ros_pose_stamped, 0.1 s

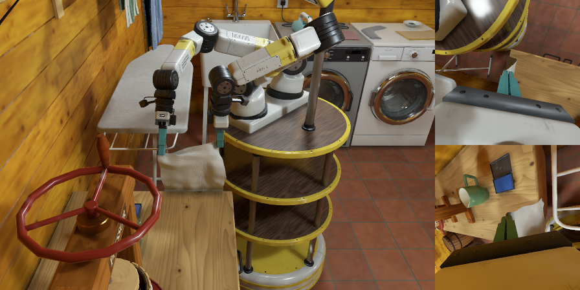R 130 549 206, -31 40 -86, 63 -60 -50, 2. L -25 406 250, 14 -13 -98, -70 69 -19, 2. Camera -846 1279 986, 59 -61 -53, -72 -70 1
right_pose: {position: {x: 0.1298, y: 0.5489, z: 0.2064}, orientation: {x: -0.890, y: -0.373, z: 0.070, w: 0.252}}
right_gripper: {position: 0.0022}
left_pose: {position: {x: -0.0246, y: 0.4061, z: 0.2504}, orientation: {x: -0.385, y: 0.918, z: -0.088, w: 0.038}}
left_gripper: {position: 0.0017}

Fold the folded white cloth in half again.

right_pose: {position: {x: 0.1179, y: 0.5621, z: 0.1951}, orientation: {x: -0.887, y: -0.372, z: 0.072, w: 0.266}}
right_gripper: {position: 0.0030}
left_pose: {position: {x: -0.0375, y: 0.4198, z: 0.2400}, orientation: {x: -0.385, y: 0.919, z: -0.073, w: 0.029}}
left_gripper: {position: 0.0029}
